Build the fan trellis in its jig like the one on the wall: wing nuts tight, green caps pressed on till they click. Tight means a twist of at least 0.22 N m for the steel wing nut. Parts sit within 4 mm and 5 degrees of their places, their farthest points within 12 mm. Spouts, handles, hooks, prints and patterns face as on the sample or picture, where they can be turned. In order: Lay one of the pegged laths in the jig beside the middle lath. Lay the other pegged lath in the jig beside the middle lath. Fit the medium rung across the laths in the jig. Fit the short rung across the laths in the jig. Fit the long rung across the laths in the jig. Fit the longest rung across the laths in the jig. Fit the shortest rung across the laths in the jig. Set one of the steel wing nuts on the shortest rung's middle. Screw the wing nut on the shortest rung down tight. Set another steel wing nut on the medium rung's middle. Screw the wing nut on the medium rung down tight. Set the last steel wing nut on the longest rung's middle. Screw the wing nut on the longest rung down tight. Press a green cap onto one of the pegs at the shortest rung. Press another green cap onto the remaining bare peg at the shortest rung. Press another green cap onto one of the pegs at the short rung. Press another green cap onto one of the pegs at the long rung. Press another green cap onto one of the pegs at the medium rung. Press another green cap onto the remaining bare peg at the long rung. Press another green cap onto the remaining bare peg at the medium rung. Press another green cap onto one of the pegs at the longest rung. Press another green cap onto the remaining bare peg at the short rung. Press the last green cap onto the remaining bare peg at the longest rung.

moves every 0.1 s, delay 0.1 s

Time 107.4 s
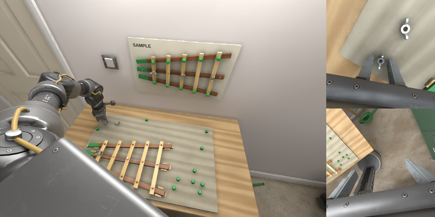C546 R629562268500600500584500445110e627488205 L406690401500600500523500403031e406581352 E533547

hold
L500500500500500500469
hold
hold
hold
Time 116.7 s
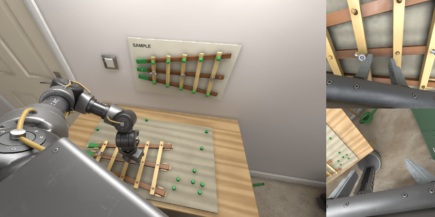C546 R629562268500600500584500445110e627488205 L462683331500600501590500456037e411586352 E533547

L481500500500488500500
L482500509500488500500
L487500518500488500500
L492500524500487500500
L501500526500488500500
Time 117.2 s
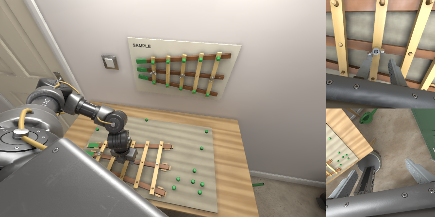C546 R629562268500600500584500445110e627488205 L455683331500600500597500474037e402584349 E533547

L508500526500488501500
L515500520501488501500e516500510
L519500511501488500500
L519499500500488500500
L518499492500488500500
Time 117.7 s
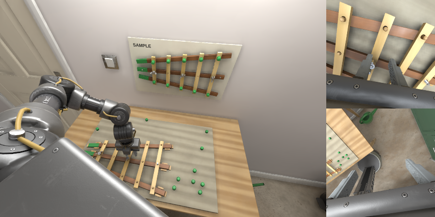C546 R629562268500600500584500445110e627488205 L459683342500600500600500497038e407582352 E533547

L513499484500488500500
L507500479500488499500
L498500479500488499500
L491500481500488500500
L484500490500487500500
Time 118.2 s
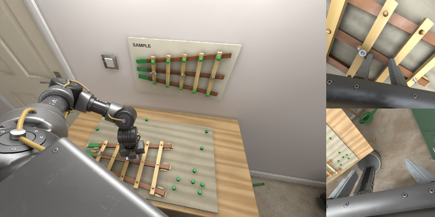C546 R629562268500600500584500445110e626488205 L464683336500600500599500516037e411586352 E533547

L480500497500488500500
L479500508500488500500
L481501514500485500500
L486505511500471501500
L490508505500459501463
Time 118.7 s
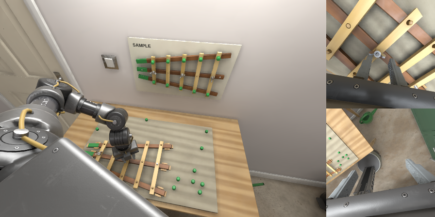C546 R629562268500600500584500445110e626488205 L456683335501600500592499540037e402583349 E533547

L497507501500468500500
hold
L501500500500498500500
hold
hold
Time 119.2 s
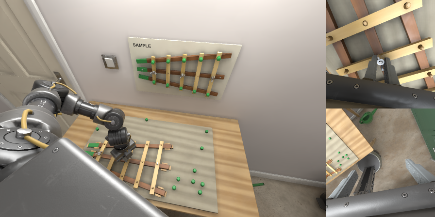C546 R629562268500600500584500445110e627488205 L453685337500600500569500572016e401584348 E533547

L500499500500504500500
L500499500500523500500e502496503
L500499500500545500500
L500499500500558500500
L500499500500560500500
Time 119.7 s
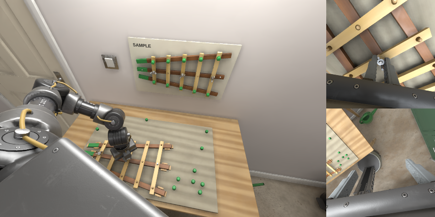C546 R629562268500600500584500445110e627488205 L453685337500600500582500557016e401583349 E533547

L500499500500560500500
L500499500500560500500e503496503
L500499500500561500500
L500499500500561500500
L500500499500560500500
